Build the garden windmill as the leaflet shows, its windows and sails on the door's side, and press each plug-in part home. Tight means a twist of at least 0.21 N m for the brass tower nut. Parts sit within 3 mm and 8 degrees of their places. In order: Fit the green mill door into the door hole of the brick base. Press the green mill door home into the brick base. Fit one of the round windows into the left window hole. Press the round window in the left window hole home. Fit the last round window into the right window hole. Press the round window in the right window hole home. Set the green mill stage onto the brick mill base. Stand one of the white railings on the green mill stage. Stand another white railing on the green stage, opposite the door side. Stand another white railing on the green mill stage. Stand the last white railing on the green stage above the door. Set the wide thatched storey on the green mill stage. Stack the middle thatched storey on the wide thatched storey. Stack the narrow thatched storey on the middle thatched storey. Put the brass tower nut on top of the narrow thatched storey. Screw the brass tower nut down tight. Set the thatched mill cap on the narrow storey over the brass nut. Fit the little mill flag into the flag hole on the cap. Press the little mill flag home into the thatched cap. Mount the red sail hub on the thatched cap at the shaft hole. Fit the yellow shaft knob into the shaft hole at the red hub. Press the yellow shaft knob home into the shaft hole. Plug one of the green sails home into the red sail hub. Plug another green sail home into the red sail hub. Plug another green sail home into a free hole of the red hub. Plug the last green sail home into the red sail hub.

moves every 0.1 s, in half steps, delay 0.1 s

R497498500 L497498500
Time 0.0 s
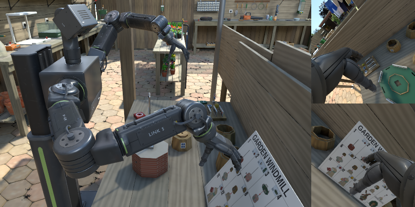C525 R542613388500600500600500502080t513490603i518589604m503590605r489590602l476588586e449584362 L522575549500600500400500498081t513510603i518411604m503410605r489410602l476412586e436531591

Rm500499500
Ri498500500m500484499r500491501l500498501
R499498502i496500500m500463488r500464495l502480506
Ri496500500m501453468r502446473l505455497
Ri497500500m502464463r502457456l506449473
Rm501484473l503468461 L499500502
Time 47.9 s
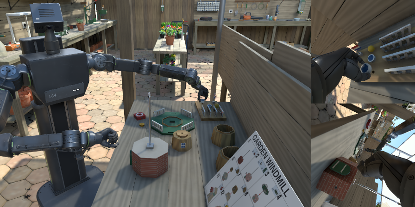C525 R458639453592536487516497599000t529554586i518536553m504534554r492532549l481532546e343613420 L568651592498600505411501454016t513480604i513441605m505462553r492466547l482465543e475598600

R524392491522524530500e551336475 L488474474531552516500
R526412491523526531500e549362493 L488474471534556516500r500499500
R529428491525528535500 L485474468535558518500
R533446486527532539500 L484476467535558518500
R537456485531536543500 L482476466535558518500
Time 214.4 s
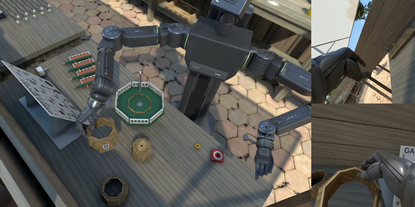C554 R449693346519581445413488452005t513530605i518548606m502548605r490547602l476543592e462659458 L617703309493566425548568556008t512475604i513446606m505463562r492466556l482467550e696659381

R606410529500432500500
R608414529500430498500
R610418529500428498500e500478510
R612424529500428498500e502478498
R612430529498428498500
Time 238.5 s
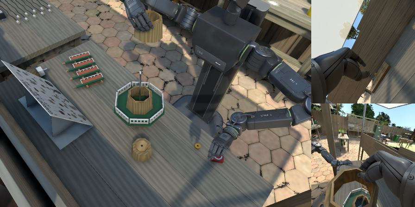C554 R504614414558581491512481403005t513530604i517548606m503547605r489546602l477543591e489624501 L574703328466566433565568534008t512475604i513446606m505463562r492466556l482467550e673658365

R479588418
R479588418e499534442
R483582430e501528448
R487574444i498477489m501492497r501495498
R490568462
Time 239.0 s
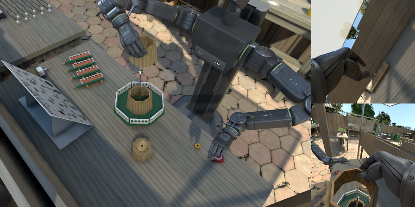C554 R499631398559581492512481403005t513530604i517548605m503547605r489546602l477543591e487631490 L574703328466566433565568534008t512475604i513446606m505463562r492466556l482467550e673658365

R492568476
R496580488i497478489m500491495
R500592498
R500600502e486548516
R500602504e488544518
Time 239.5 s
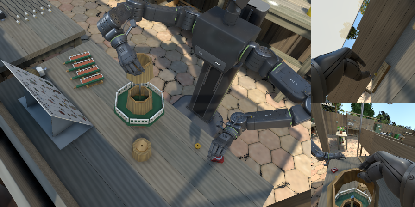C554 R498647392558581492512481403005t512530604i519547606m503547605r489547603l477543591e486639487 L574703328466566433565568534008t512475604i513446606m505463562r492466556l482467550e673658365

R500604504e490544514
R502602504e492546514
R502594502e494546506
R502580502t503535480i497479489m501492496r501493497e496540502
R500552502e498526500
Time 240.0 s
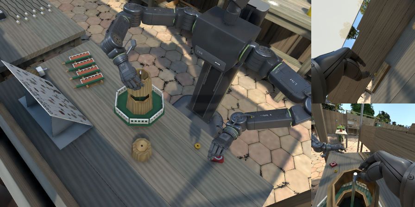C554 R498669392558581491512481403005t512530604i519547606m503547605r489547603l477543591e483648490 L574703328466566433565568534008t512475604i513446606m505463562r492466556l482467550e673658365

Re500512500
Ri498478488
hold
hold
hold
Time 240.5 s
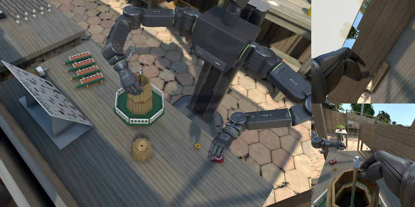C554 R498676392558581491512481403005t512530604i518547606m503547605r489547603l477543591e483651491 L574703328466566433565568534008t512475604i513446606m505463562r492466556l482467550e673658365

hold
R502504502502506502500
R502512502506512502500
R502516502508514502500
R502518502508510502500
R500518500504506502500
